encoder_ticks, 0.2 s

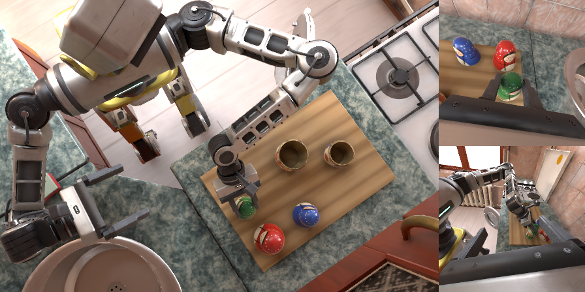R joints 60 36 -12 118 -65 86 -32, 342 -85 350, -1 93 -37, 93 14 33, 110. L joints 105 41 -108 124 -134 72 92, 501 122 130, 74 -4 -67, -5 -100 1, 44. Torso joints 429. Base. Camera 433 79 1065, -12 6 -99, 47 88 0
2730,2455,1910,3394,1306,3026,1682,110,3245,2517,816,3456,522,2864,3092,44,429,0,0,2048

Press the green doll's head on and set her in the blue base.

2732,2455,1910,3394,1306,3026,1683,110,3239,2511,792,3455,497,2853,3114,34,428,0,0,2048
